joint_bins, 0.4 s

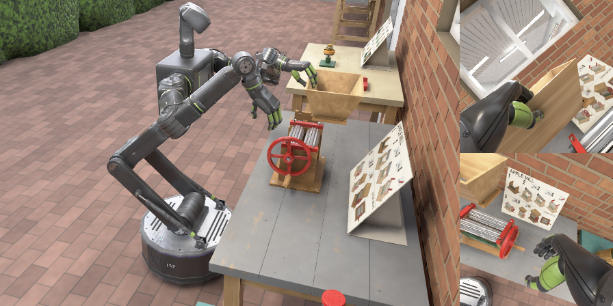R joints 92 69 -51 93 -88 104 -143, 441 -373 337, -20 28 -94, 97 -9 -24, 50, tips 15 14 124, 21 80 125, 4 80 125, -13 80 122, -28 82 109. L joints 75 18 -54 113 17 -84 50, 560 -6 343, 63 -14 -76, -73 24 -64, 1, tips 17 -38 124, 21 -56 126, 2 -52 124, -12 -49 121, -28 -51 109. Torso joints 315. Base. Camera 669 -1642 925, -23 84 -49, 96 27 2

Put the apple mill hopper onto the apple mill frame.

133 129 121 128 130 125 128 134 128 128 128 128 128 128 128 128 128 128 128 128 128 128 128 135 86 105 137 101 83 150 0 127 128 129 128 129 127 128 128 128 128 128 128 128 128 128 128 128 128 128
